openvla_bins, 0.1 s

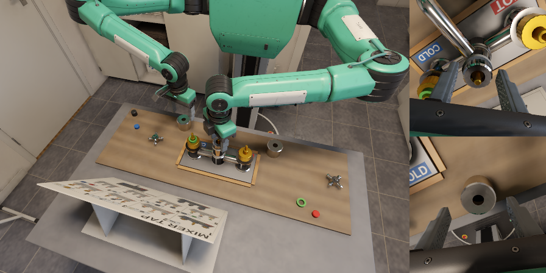R -84 -89 870, 4 60 80, -85 -40 35, 75. L 46 16 737, 4 59 80, 49 69 -53, 50. Base. Camera 730, -4 -59 -80

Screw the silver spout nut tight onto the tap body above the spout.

128 128 128 128 128 128 173 128 128 128 128 119 115 117 128 128 128
